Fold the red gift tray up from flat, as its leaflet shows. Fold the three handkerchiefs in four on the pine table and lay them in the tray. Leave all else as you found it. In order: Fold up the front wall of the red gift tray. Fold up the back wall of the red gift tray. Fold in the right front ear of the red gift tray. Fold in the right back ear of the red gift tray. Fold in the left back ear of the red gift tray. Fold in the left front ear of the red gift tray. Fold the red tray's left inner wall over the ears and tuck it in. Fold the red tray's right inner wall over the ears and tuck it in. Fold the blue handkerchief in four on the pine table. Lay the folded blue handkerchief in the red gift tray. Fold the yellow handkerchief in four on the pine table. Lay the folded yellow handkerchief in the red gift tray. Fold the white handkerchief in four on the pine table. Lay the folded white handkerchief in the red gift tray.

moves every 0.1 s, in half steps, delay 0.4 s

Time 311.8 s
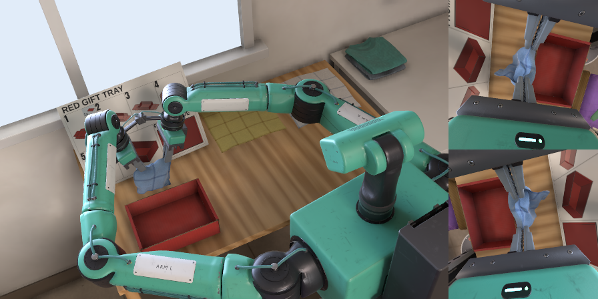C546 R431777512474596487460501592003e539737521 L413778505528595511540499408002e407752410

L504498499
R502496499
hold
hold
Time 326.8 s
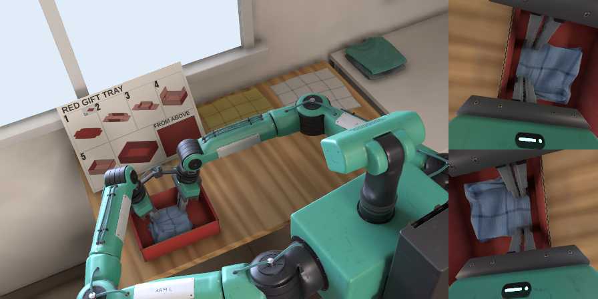C546 R437814495473596489460499592006e542755526 L420814488527596512540500408002e406764389

L502502499
R502502499
hold
R502504499 L501504497
hold
L502502499
R502502499
hold
R502504499
hold
hold
R502502499
hold
L501504497
R502504499
L502502499
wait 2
R502502499
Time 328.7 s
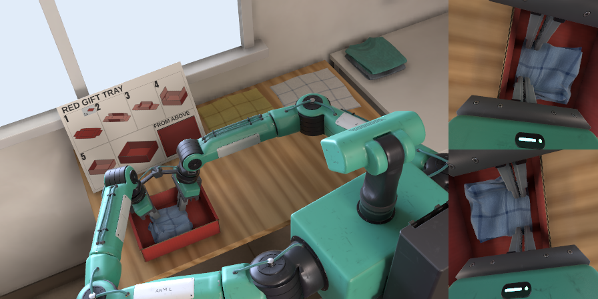C546 R437814495473596489460499592006e542755526 L420814488527596512540500408002e406764389

hold
hold
R502504499 L503504497
hold
R503504497
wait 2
R502498499497504499500 L503500497498504501500
R502494499497508497500 L503496497498508501500
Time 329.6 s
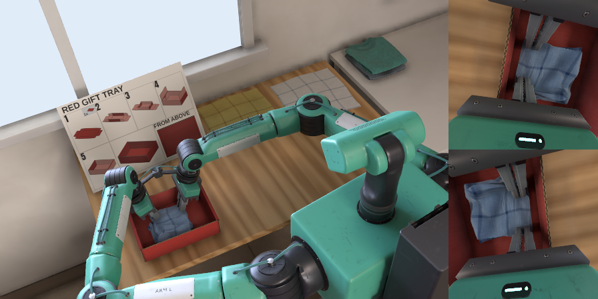C546 R437814495473596489460499592006e542755526 L420814488527596512540500408002e406764389

R502492499499506498490 L502492499500506500500
R501490497 L502490499
R503484497 L504484499500500500495
R505482496 L503482497
